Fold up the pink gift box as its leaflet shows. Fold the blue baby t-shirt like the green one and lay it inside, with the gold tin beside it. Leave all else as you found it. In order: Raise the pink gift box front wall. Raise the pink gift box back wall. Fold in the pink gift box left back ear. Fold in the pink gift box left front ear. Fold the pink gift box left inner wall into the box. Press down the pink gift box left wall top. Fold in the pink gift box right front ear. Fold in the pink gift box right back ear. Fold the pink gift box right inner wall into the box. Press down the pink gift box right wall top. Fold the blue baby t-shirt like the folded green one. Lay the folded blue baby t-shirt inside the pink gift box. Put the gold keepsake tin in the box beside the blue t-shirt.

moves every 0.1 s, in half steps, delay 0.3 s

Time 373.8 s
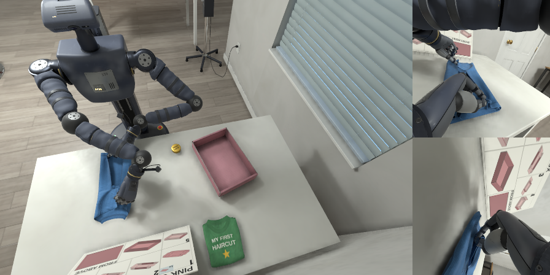C558 R416718302428567482523498403000t517539623i517554624m507545563r490543556l478541551e374665366 L391719358422555471480521596000t512460625i517447626m506455564r490457557l478458552e494703433

Ri499504500m500500502r500500502l500500502 Lt500504500i499496500m500500502r500500502
Rt500499500m500500502 Li500499500m500500502r500500501
Rr500500502l500500501 Lr500500501
Ri500499500r500500502
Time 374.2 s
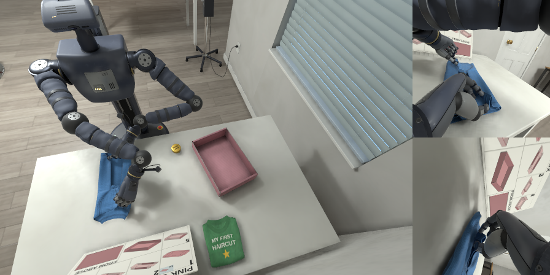C558 R416718301428567482523498403013t515527624i515567625m506544572r490541563l479539558e374665366 L391719358422555471480521596013t515473624i515433626m506456572r490460565l479461559e494703433

Lm500501501
R500498500t500503500i500497500 L502498499
R500496500t500508499i501493499m500500498r500500498l501500499 L503496501
R500488500501500493500t500511498i501490498m500500497r500500497l501500497e487500486 L505490502501500497500
R500480500503500488500t500507498i500493498m500500497e470494479 L507484501501500493500
R497476499504500485500t500502500i500498500m500500497r500500497e468492475 L508482503502500490500
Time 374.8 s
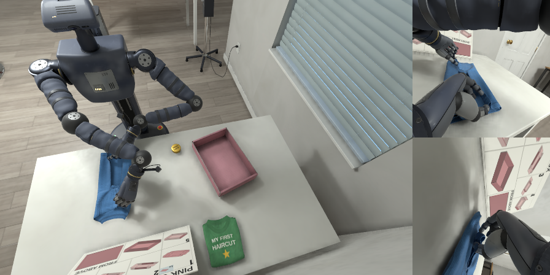C558 R416718302428567482523498403014t515526624i515567625m506544574r490541566l478539559e374665366 L391719358422555471480521596014t515474624i515432626m506456574r490460566l478461560e494703433

R498476501504500485500i500502501m500500497r500500497l500500498 L508484503502500490500
R500478500504500485500t499491502i499509502m500500502r500500502l500500502 L511482504503500492500
R500478500503500483500m500500502r500500502 L512482503503502492500
R495480498505496482500t500493501m500501503 L515482504506506489500
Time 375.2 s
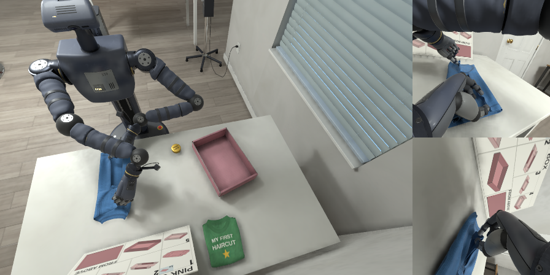C558 R416715302433572483523498403000t516536622i516559624m506544571r490541563l479539557e369664362 L392716358424558471480521596014t515474624i515432626m507457574r490460566l478461560e496699431

R489478496507490481500m500500502r500500502l500500502e442494470 L515480504509510487500
R484478494506488480500m500500502 L517480503511512486500
R480478494508488479500 L521482501511514486500
R477478493508486479500m500500501r500500501 L523480502511514486500e521426493
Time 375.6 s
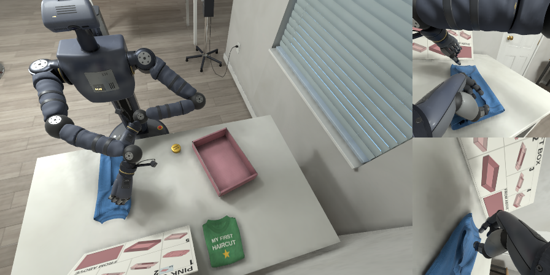C558 R417710302443580484524498403012t515528624i515567626m506544572r490541564l479539558e362661358 L395713359428564474484520597014t515474624i515432626m507457574r490460566l478461560e499693429

R473478490509486481500 L526480503511514486500
R471482489509488481500 L526482503511514486500
R468486488508488479500 L528484503514512487500
R468490488506486480500 L527484501512512488500
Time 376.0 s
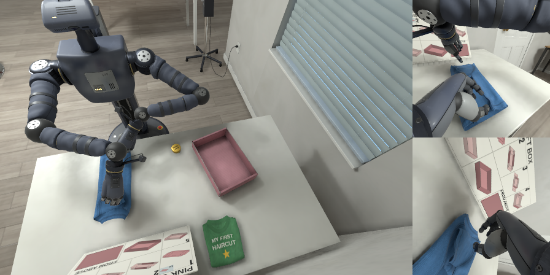C558 R414706300455588483532498405014t515527625i515567626m506544574r491540565l479539559e347659351 L399710360432572485493515599014t515474624i515432626m507457574r490460566l478461560e503679426

R470492488507486481500 L525488502511512486500
R473494489509484482500 L523490502507510486500
R473498489512482483500 L524490500501508484500
R470500488511482486500 L525490497498508486500
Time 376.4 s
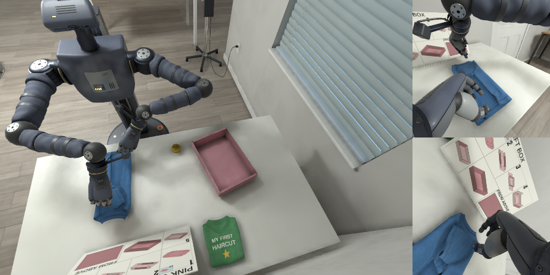C558 R407703298473595484542497409014t515527625i515568626m506544574r491540566l479539560e331660348 L406706361440580499505505600014t515474624i515432626m507457574r490460566l478461560e506667427

R469500486512482488500 L526492494498506486500
R468500484514480487500 L529494491497506484500
R467500482513480485500 L530494488497506484500
R466500483511482486500 L530494484498506486500
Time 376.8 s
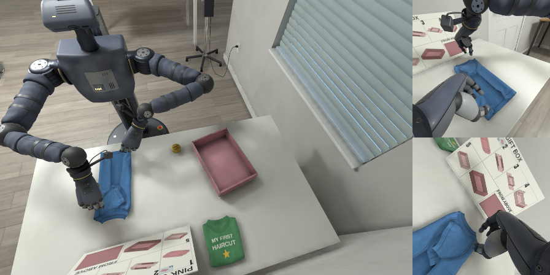C558 R402702296485598488552498414014t515527625i515568626m506544574r491540566l479539560e319663348 L411704361448585504511502599014t515474624i515432626m507457574r490460566l478461560e507661427

R466500483511482486500 L530494484499506483500
R466502483513480485500 L532494483499506483500
R465500481513480485500 L533496480498506486500
R462502480511482486500 L534496478498506486500
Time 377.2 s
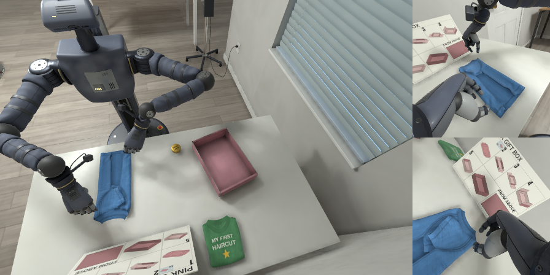C558 R396702293496600496563499423014t515527625i515568626m506544574r491540566l479539560e310665349 L417703359458591504516503599014t515474624i515432626m507457574r490460566l478461560e507658428

R465500481510482489500e485506505 L530496479498506486500
R477500489507488492500e492500502 L518498487498504490500
Le500492500
hold
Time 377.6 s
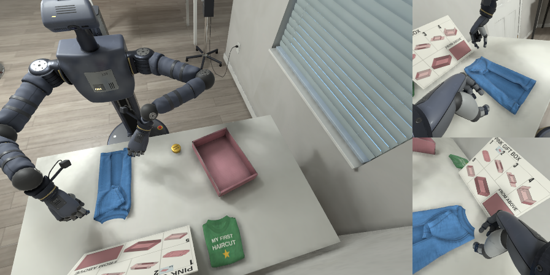C558 R388702289508600506574498433014t515527625i515568626m506544574r491540566l479539560e304668351 L426702354470595504521502598014t515474624i515432626m507457574r490460566l478461560e507655428

R501500502
hold
hold
R502502499502500499500 L501500484500502500500t500502500i500498500
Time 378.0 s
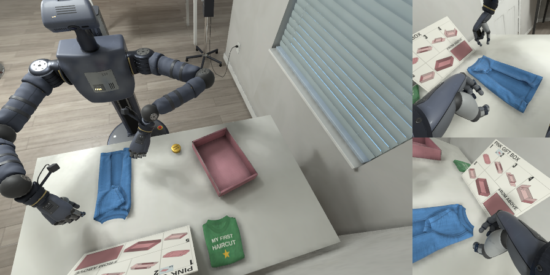C558 R385702288511599510578497437014t515526625i515568626m506544574r491540566l479539560e303668351 L428702352475597504523502597014t515474624i515432626m507457574r490460566l478461560e507654428

R505506497504498498500 L502500466499506498500
R507510492506496495500 L503502441499512498500
R508514489508496494500 L504502423498514496500
R508516489508496494500 L502502415498516496500
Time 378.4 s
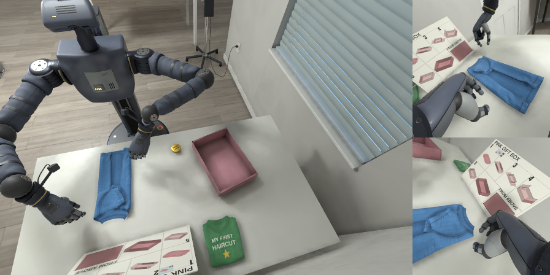C558 R385703288511599510578498437014t515526625i515568626m506544574r491540566l479539560e303669351 L428702350475597504524502597015t515474624i515432626m507457574r490460566l478461560e507654427

R509514491508496494500 L503502417498516496500
R507514492509496491500e513504500 L503502421498516496500e463502444
R507514492509496491500e525510497 L502504424497516495500
R507514490508496494500e530512499 L501504427496516495500
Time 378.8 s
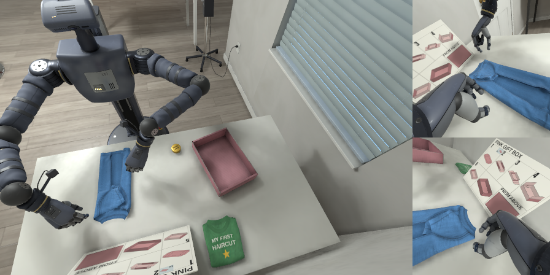C558 R387706286515598516580498440014t515526625i515568626m506544574r491540566l479539560e308670350 L429702334478597506535502594017t515476624i515431626m507457574r490460566l478461560e501655417

R508516494508494494500e530506499 L498506430496516497500
R505516496510496493500 L499510432498514496500
R505512496510496493500 L498508428498512496500
R504514498506496495500 L496514429499510498500
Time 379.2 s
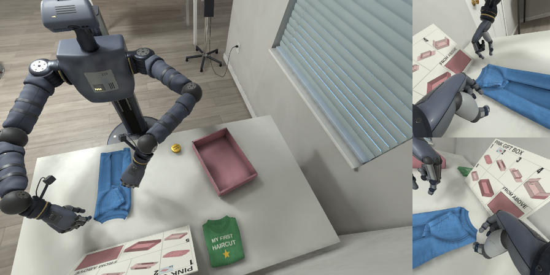C558 R389709284520595523582497442014t515526625i515568626m506544574r491540566l479539560e313672350 L429703318481598507546502589017t515476624i515431626m507457574r490460566l478461560e493655405

R504514498 L497518431497510499500
R504514498 L497522437497510499500
R504514498500500500500 L497524446497510499500
R502514499 L496526462499508498500
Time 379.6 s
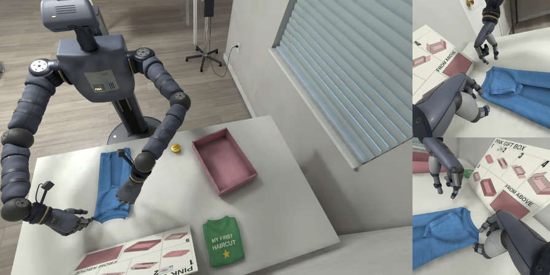C558 R390712284523593529583497445014t515526625i515568626m506544574r491540566l479539560e318673349 L428706303483598509554502584017t515476624i515431626m507457574r490460566l478461560e480659393

R502514499 L497524475498506496500
R503512501 L498526486
R503512501 L498526492
R502510499 L500520496
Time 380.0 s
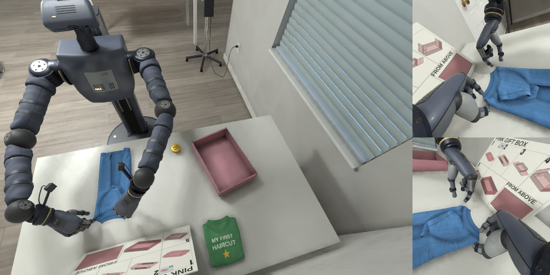C558 R391715283523593530583497445014t515526625i515568626m506544574r491540566l479539560e320674350 L427710293484598509560502580017t515476624i515431626m507457574r490460566l478461560e464663384

R502506499 L501512497
R500502500 L500506500
hold
hold
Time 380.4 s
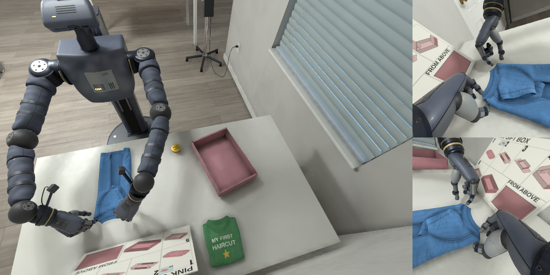C558 R391718283523593529583497445014t515526625i515568626m506544574r491540566l479539560e321675350 L427716291485599509561502579017t515476624i515431626m507457574r490460566l478461560e458666383

hold
R501502502 L500502500
R501504502 L500506500
R502510504 L500510500
R500512504 L500514500
R500514504 L500516500
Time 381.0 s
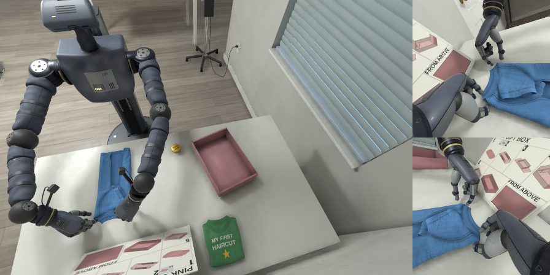C558 R391718283523593529583497445014t515526625i515568626m506544574r491540566l479539560e321676350 L427717291486599509561502579017t515476624i515431626m507457574r490460566l478461560e458666383

R500512504 L498514501
R502510504 L498510501
R501506502 L501508502
hold
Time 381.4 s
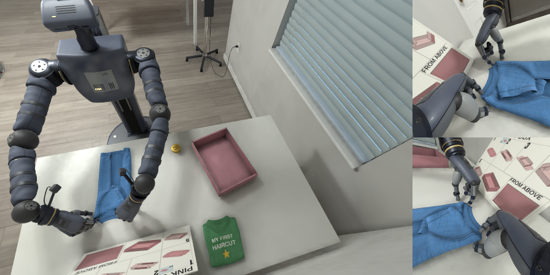C558 R391720284523593529583497445014t515526625i515568626m506544574r491540566l479539560e321677350 L427719291485599509561502579017t515476624i515431626m507457574r490460566l478461560e457668382

hold
hold
Rt500505500i500494500 Lt500495500i500506500
hold
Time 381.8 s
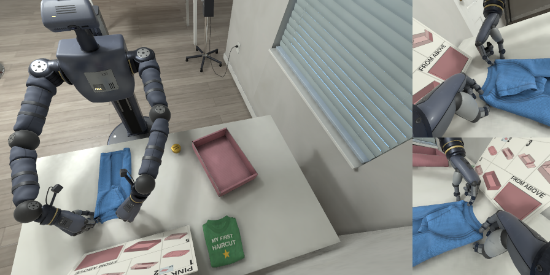C558 R391722285523593529583497445014t515527625i515568626m506544574r491540566l479539560e320678350 L427721291486599509561502579017t515476624i515431626m507457574r490460566l478461560e457669383

Rt500505500i501494500 Lt500495500i500506500
Rt500505500i501494500 Lt500496500i500506500
Rt500505500i501494500 Lt500496500i500506500
R500500500t499505500i500494500 Li501506500
Rt499505500i500494500 Lt500496500i501507500
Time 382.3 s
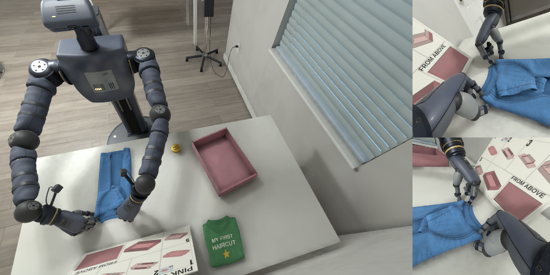C558 R391722285523593529583497445008t515530625i515563626m506544574r491540566l479539560e320678350 L427721291485599509561502579011t515472624i515435626m507457574r490460566l478461560e457669383

Rt500505500i501494500 Lt500496500i501506500
Rt500505500i501493499 Lt500496500i501507499
Rt500506500i501493498 Lt500496500i501507498
Rt500508499 Lt500496500
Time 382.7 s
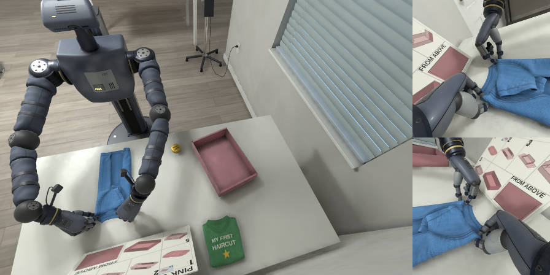C558 R392722285523593529583497445000t515536625i516556626m506544574r491540566l479539560e320678350 L427721291485599509561502579002t515467624i516443626m507457574r490460566l478461560e457669383

Rt500507498i501493498 Lt500495500
Rt501512496i502487496m500500497r499500498l500500498 Lt500494500
Rr500500497l501500497 Lt500493499
Rt501512496m500500497 Li500501500
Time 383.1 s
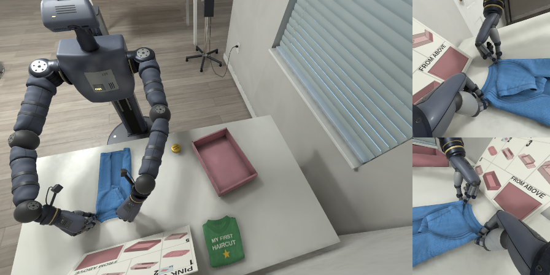C558 R392722285523593529583497445000t515539626i516554626m506544574r491540566l479539560e320678350 L427721291485599509561502579000t515464625i517449625m507457574r490460566l478461560e457669383

Rm500500497r500500497l501501497 Lt501489496i501509497m500500499r500500499l501500499
Rm500500497r500500497 Lt502482494i503516494m500500497r500500497l501500497
Rm500500497l500500498 Lt503478491i504521491
Rm500500497r500500497l500500498 Lt502478491m500500497r500500497
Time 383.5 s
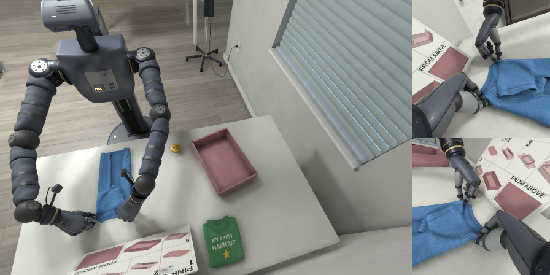C558 R392722285523593529583497445000t515539626i516553626m506544571r490540564l479539557e320678350 L427721291485599509561502579000t515462625i516447626m507457574r490460566l478461560e457669383

Rm500500497l500500498 Lm500500497r500500497l501499497
Rm500500497r500501497l500501498 Lm500500497
Rm500500497l500501498 Lm500500497r500500497
Rm500501498 Lm500500497r500500497l500500498
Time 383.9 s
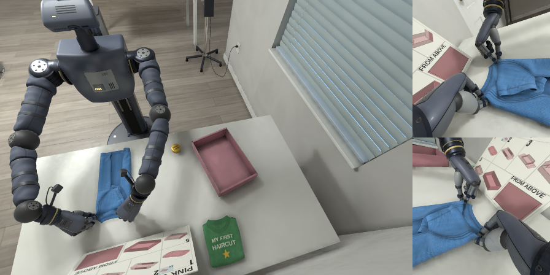C558 R392722285523593529583497445000t515538626i516553626m506544567r491540560l479540554e320678350 L427721291485599509561502579000t515461625i516447626m507457571r490460563l479461557e457669383

Rm500501498r499501499l500501499 Lm500500497l500500498
Rl500501499 Lm500500497r500499497l500500498
Rr499501499 Lm500500497l500499498
Rr500501499 Lm500499498
Lr499499499
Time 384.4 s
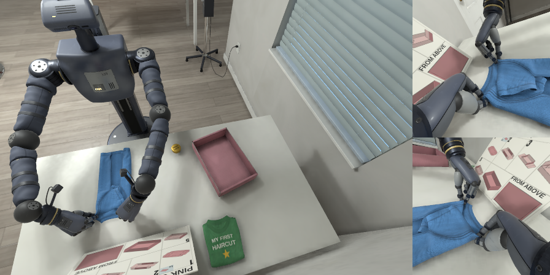C558 R392722285523593529583497445000t515539626i516553626m506545563r490541557l479541552e320678350 L427721291485599509561502579000t515461625i516447626m507457566r490460559l479460553e457669383

Lm500499499l500499499
Lm500499499r500498499
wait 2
R500500504 L499500503
R498500510 L497500508r499500500
R497500512 L497500512
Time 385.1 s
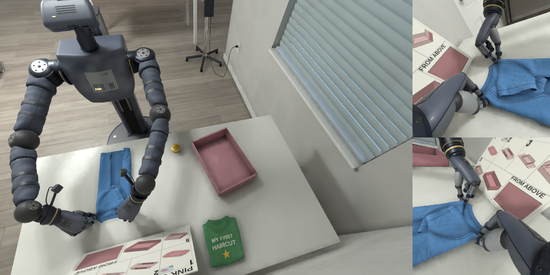C558 R392722285523593529583497445000t515539626i516553626m506545563r490542556l478542551e320678350 L427721291485599509561502579000t515461625i516447626m507455563r490457556l478459551e457669383

R497500517 L497498517
R496500520 L497498521
R495498522 L495498522e536496516
R493498523 L495498522e531496514
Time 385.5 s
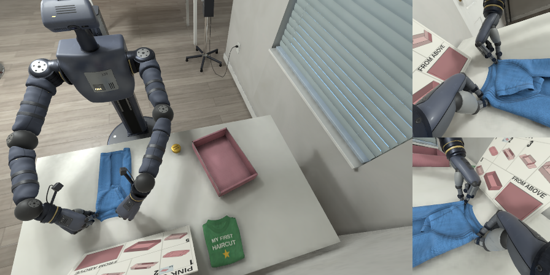C558 R391722286523593529583497445000t515538626i516553626m506545563r490542556l478542551e318679351 L426721293486599509561502579000t515461625i516447626m507455562r490457556l478458551e461669384

R495498522 L495498522e529496515
R497498521 L495500522
R496496520t501513496i502487496 L496496520498502501500
R498482514490500498500e467494504 L497480512490502498500
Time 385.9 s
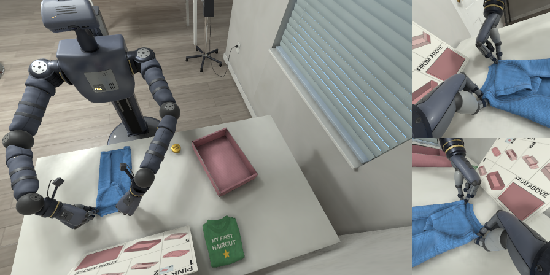C558 R390721291523593529583497445000t515538626i516553626m506545563r490542556l478542551e312681352 L425721297486599509561502580000t515461625i516447626m507455562r490457556l478459551e468669387

R497466508480500494500t501514495i502486495 L498466510480500496500
R496454511472500493500 L499456512473500495500
R498452514472500493500t501515495 L498454514471500494500
R497452517470500492500t501516495 L497452517471500494500
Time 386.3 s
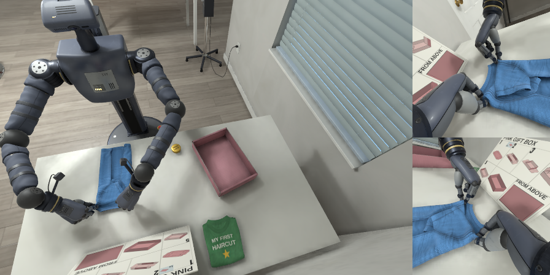C558 R390719294524594525583493445000t515538626i516552626m506545563r490542556l478542551e306681353 L424718301487599504561505579000t515461625i516447626m507455562r490457556l478459551e474668390

R496452520468500493500i502486495 L496452520471500494500e543468535
R494452525468500493500 L494452525468500493500
R494452529468500493500t501517494 L492452530468500493500
R493456532468500493500i503485494 L492458535468500493500
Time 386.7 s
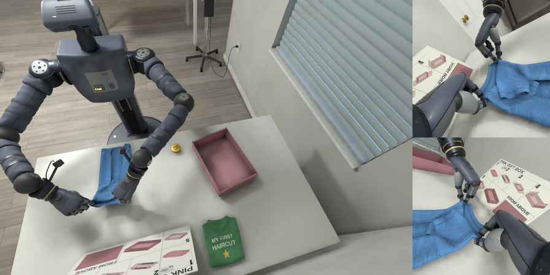C558 R389709296529596503582477448000t515537626i516552626m506545563r490542556l478542551e295680356 L424708303491598482562519576000t515461625i516447626m507455562r490457556l478459551e484663397

R493460532470498492500t501518494 L493464532471500494500
R495476522482498495500i503484494 L496476520481500498500
Ri502483493 L498490505
R502500499500500500500t501518494i501482493
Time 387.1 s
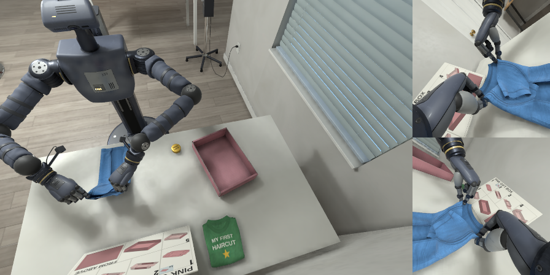C558 R388699302533592480581461455000t515538625i517553626m506545563r490542556l478542551e285679360 L423699309496591459563534570000t515461625i516447626m507455562r490457556l478459551e492658404

L499502498
R500500500t503516494
Rt504517494i498484493
Rt505518493i499483492
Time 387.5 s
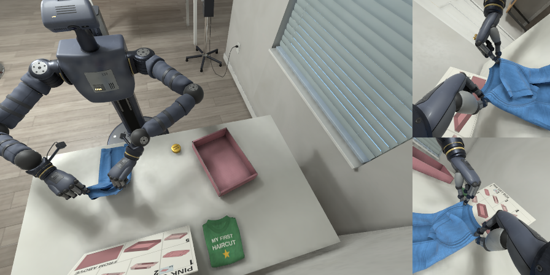C558 R388697304535591476580458458000t513541625i522550626m506545563r490542556l478542551e282679362 L422696310496589455563537568000t515461625i516447626m507455562r490457556l478459551e494659407

hold
Rt505518493i499482492
Ri500481492
Rt506518493
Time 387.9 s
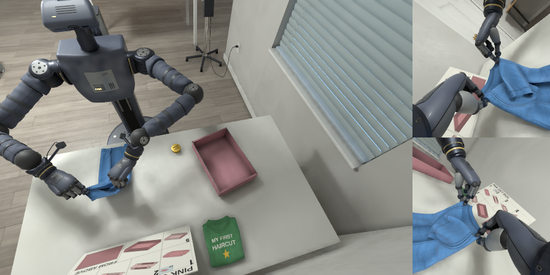C558 R388697304535591476580458458000t511541624i520550626m506545563r490542556l478542551e282679362 L422696310496589455563537568000t515461625i516447626m507455562r490457556l478459551e494659407

Rt506519493i501481491
Rt507520493i502481491
hold
Rt507520493i503479491
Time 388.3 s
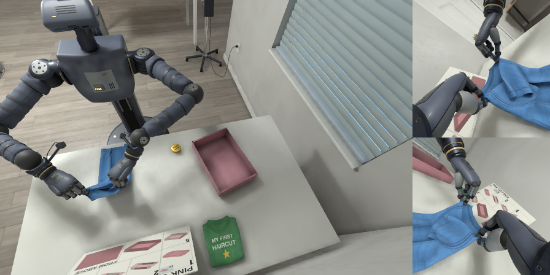C558 R388697304535591476580458458000t510541624i518550625m506545563r490542556l478542551e282679362 L422696310496589455563537568000t515461625i516447626m507455562r490457556l478459551e494659407

hold
hold
hold
hold
hold
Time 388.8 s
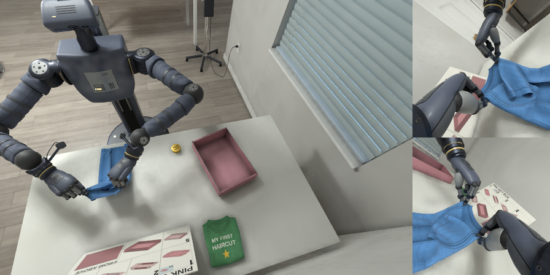C558 R388697304535591476580458458000t509542624i517551625m506545563r490542556l478542551e282679362 L422696310496589455563537568000t515461625i516447626m507455562r490457556l478459551e494659407

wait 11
R496490515485500496500 L496490515489500496500
R492480530472500493500 L495480531480500494500
R489472543468500493500 L491474542472500493500
R491472546466500494500 L490472544471500494500
R491476546467500491500t508520492 L490476544470500492500
R491480546467500491500e469520532 L491480546468500493500
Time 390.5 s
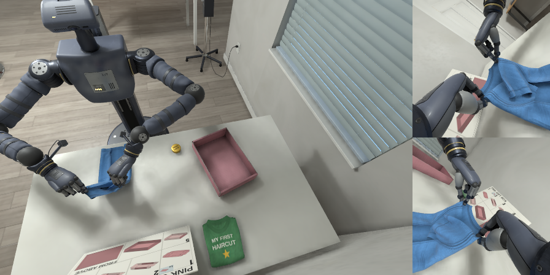C558 R387695306537587467579452462000t509542624i518550625m506545563r490542556l478542551e279680364 L422695313498586448564540565000t515461625i516447626m507455562r490457556l478459551e496661409

R490482549468500493500e474526534 L487484548468500493500e513542533
R491486551468500493500e476536538 L488486550470500492500
R488492550468500493500e480544542 L488490550470500492500
R488494550466500494500 L490496549468500493500
